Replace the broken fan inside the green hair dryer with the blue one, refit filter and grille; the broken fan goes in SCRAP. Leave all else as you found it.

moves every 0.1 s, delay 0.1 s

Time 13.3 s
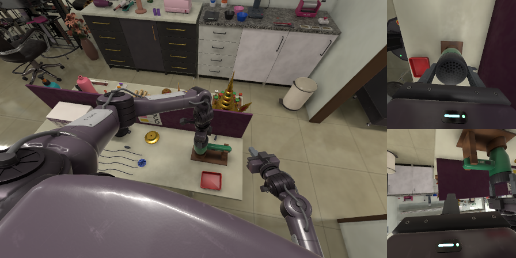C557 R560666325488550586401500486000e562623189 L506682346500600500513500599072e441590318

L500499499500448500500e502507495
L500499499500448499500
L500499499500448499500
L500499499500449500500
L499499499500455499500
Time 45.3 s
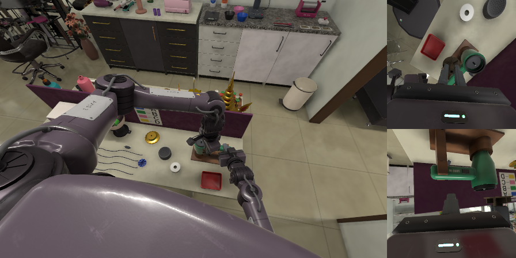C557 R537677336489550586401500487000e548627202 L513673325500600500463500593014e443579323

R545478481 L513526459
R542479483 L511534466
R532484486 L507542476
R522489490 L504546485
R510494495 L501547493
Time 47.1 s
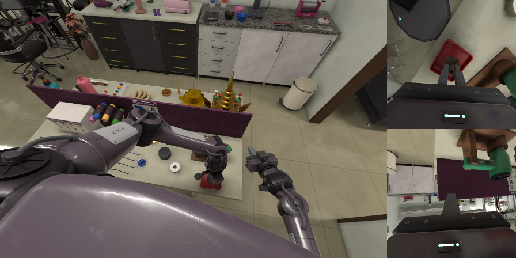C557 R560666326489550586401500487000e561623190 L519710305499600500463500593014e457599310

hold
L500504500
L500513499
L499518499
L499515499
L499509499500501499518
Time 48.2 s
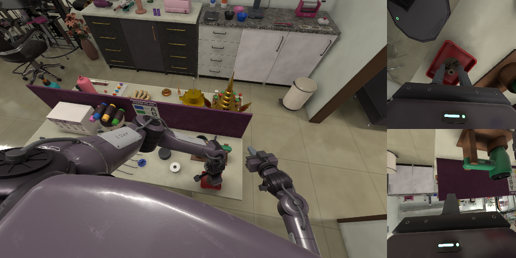C557 R560666326489550586401500487000e562623190 L519718306500600500464500593032e459602307

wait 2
L500487499
L498475500
L492464502
L484459504
L470467507e467482516
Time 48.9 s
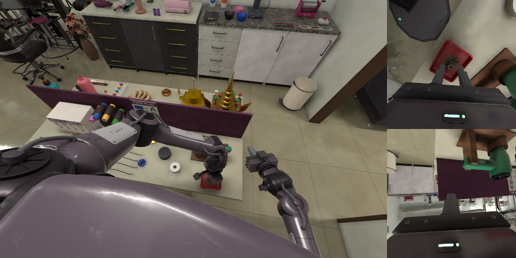C557 R560666326489550586401500487000e561623190 L517708306500600500464500593032e454599311

L458479510e461483513
L451489511e457485507
L449496512e457487502
L449500513e458487499
L449500512e460486496
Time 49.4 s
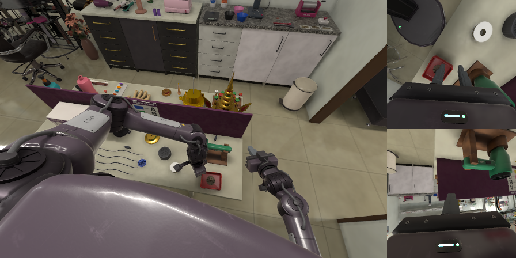C557 R560666326489550586401500487000e562623190 L499698311500600500464500593032e432590317

L450500511e462485494
L450500512
L450500512
L450499512
L450499512
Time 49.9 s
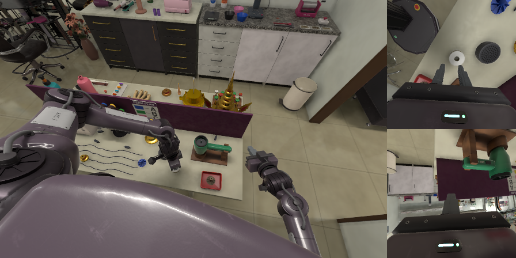C557 R560666326489550586401500487000e562623190 L469698320500600500464501593032e410581313

L450499512
L451500512e477484488
L451500512e481485489
L451501512
L452504511
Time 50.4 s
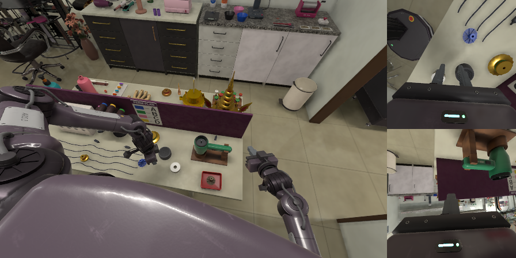C557 R560666326489550586401500487000e562623190 L441698327500600499464501593032e395573306

L458514509
L467523507
R501500499 L482524504
L494520502
L500511499
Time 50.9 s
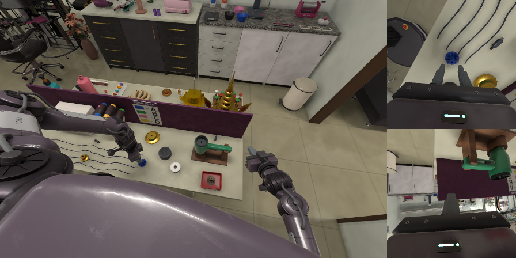C557 R560666327489550586401500487000e563623190 L422707333500600499464501593032e393574303

hold
hold
hold
hold
hold
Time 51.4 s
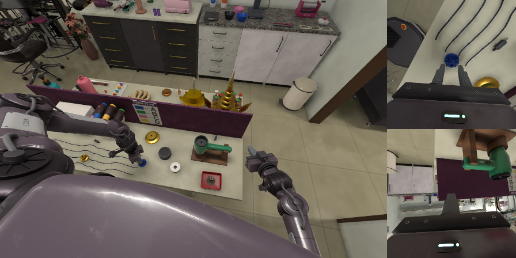C557 R560666326489550586401500487000e562623190 L421710333500600500464501593032e394576304

L501499500
L502499500
hold
hold
hold
L501508499
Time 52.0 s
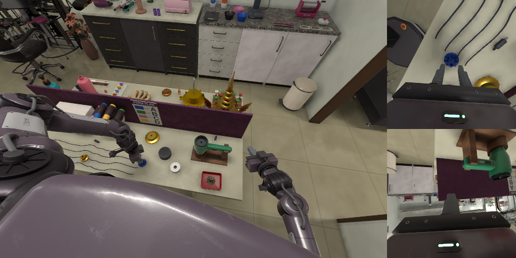C557 R560666327489550586401500487000e562623190 L421710333500600500464500593032e395576304

L501517499
L501519499
L501515499e512511505
L501508499
L501502499
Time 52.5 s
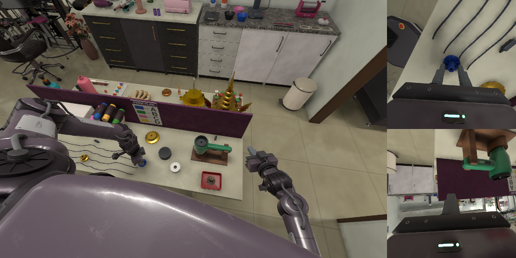C557 R560666326489550586401500487000e562623190 L422718333500600499464501593032e399582305

hold
L500499498501499500468
hold
hold
hold
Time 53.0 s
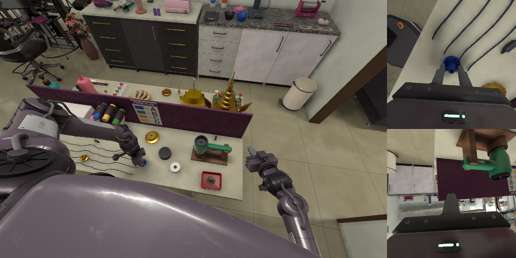C557 R560666326489550586401500487000e562623190 L422719333500600500463500593032e400582305

hold
hold
hold
hold
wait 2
L501487499
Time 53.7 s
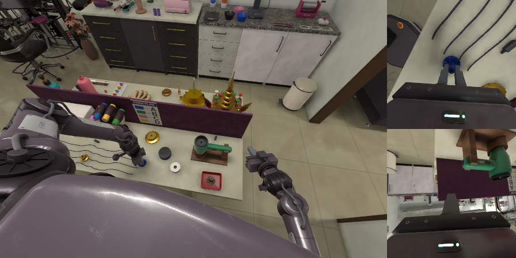C557 R560666327489550586401500487000e562623190 L422719333500600500463500593014e400582305

L502473499
L506461500
L512454501
L522454502
L533459504
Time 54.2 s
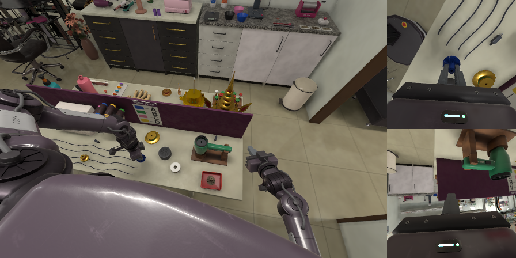C557 R560666327489550586401500487000e562623190 L425701334500600501463499593014e392572303

L541467506
L546473507e516499517
L548475507
L548475507
L547476506
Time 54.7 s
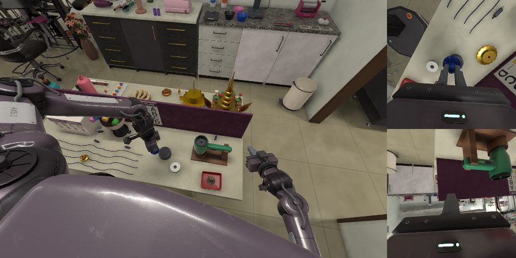C557 R560666327489550586401500487000e562623190 L446685337500600500463500593014e396569308

L547477507
L549480507
L551483507e540502523
L552487508
L553491508
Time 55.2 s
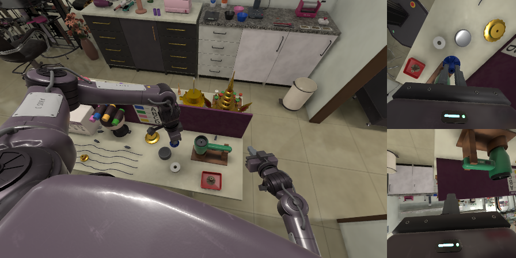C557 R560666326489550586401500487000e562623190 L476673341500600500463500593014e411570318

L552496507
L551498507
L545500506
L536503505
L522510503
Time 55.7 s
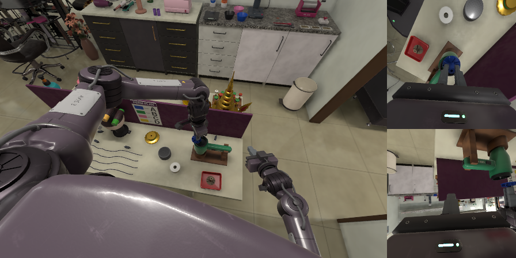C557 R560666326489550586401500487000e561623190 L502672345500600500463500593014e436574325

L510514500
L502510499
hold
hold
hold
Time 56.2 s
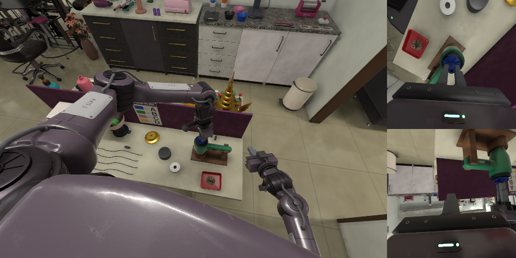C557 R560666326489550586401500487000e562623190 L507677346500600500463500593014e443577324

hold
hold
L499499499
L498499499
hold
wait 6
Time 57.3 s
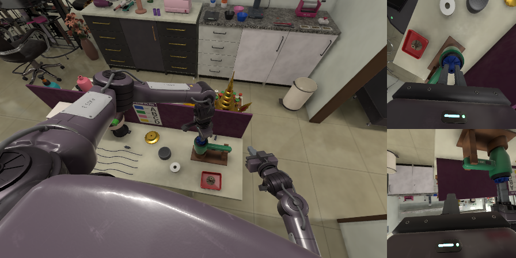C557 R560666326489550586401500487000e562623190 L506677346500600500463500593014e443576324

hold
L500502500
L501505500
L500506499
L500505499
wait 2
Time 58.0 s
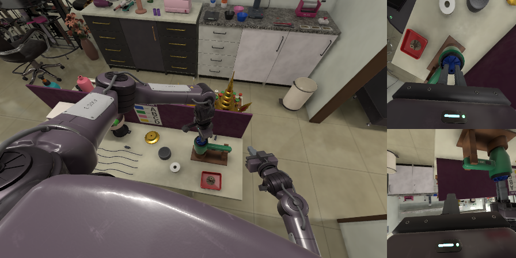C557 R560666326489550586401500487000e562623190 L507679346500600500463500593014e444577324

hold
L499505499
L499509499
L499511499
L499513499
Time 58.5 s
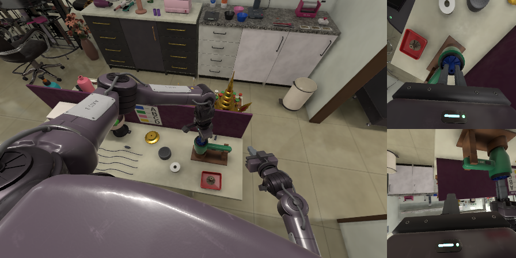C557 R560666327489550586401500487000e562623191 L507681347500600500463500593014e445578324

L499514499
L499514499
L499514499
L499513499
L499512498500500500500
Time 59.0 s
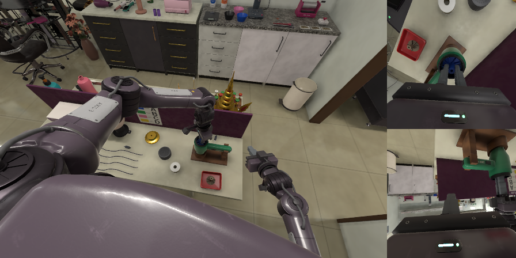C557 R560666327489550586401500487000e562623191 L507684347500600500463500593014e446580324

hold
hold
L499505499e502499501
L499498499
L499497499
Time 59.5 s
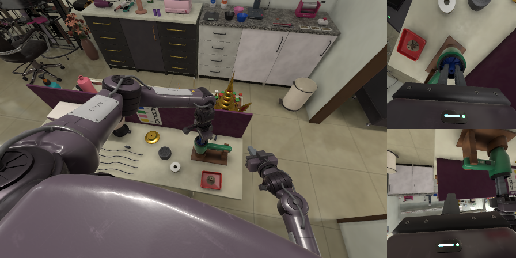C557 R560666327489550586401500487000e562624192 L507684348500600500463500593014e447580324

hold
hold
hold
L500497498
hold
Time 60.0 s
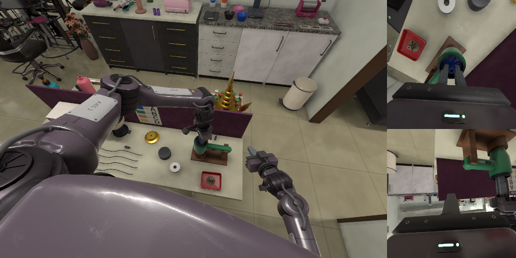C557 R560666326489550586401500487000e562623190 L507684346500600500463500593014e446579323

hold
L500499499
L500501499500500500510
L499501498500500500509
hold
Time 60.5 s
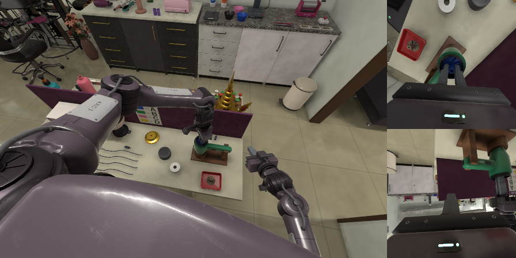C557 R560666326489550586401500487000e562623190 L507684346500600500463500593014e446579323

hold
hold
hold
hold
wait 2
L500488499
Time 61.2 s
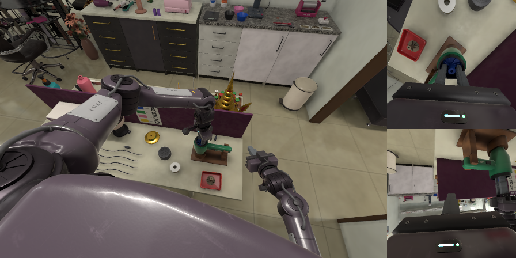C557 R560666326489550586401500487000e562623190 L507684346500600500463500593023e446579323

L498477499
L490471494
L480472487500500500540
L469482480500500500540
L461494475500500500540
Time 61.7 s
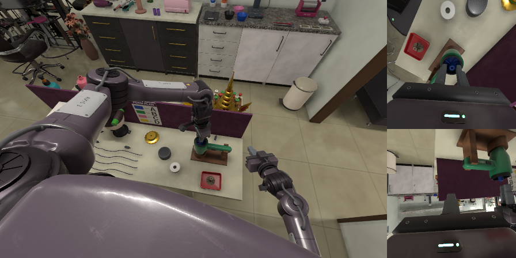C557 R560666326489550586401500487000e561623190 L504675344500600500463500593023e437574324

L458503473500500500540
L458507473499500500533e463496489
L461514474
L465522476
L471532480
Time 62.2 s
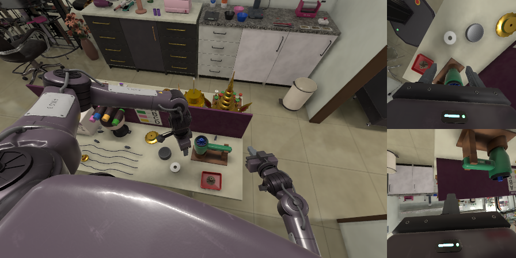C557 R560666326489550586401500487000e562623190 L481675331500600500463500593072e416573320

L478539485
L486544490
L492546494
L497546497e517520500
L499542498
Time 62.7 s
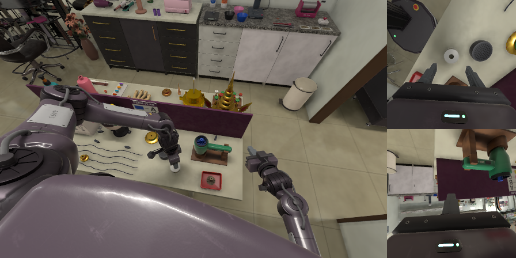C557 R560666327489550586401500487000e562623190 L470698324500600499463501593072e412581315

L501531499501500500500
L500521499
L500510499
L500502499
hold
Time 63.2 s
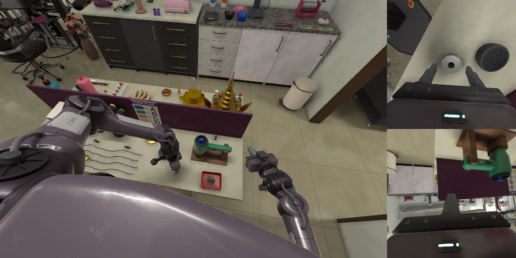C557 R560666326489550586401500487000e562623190 L470713324500600500463500593072e419589314

hold
L500507499
L500514499
L501516498
L501512499
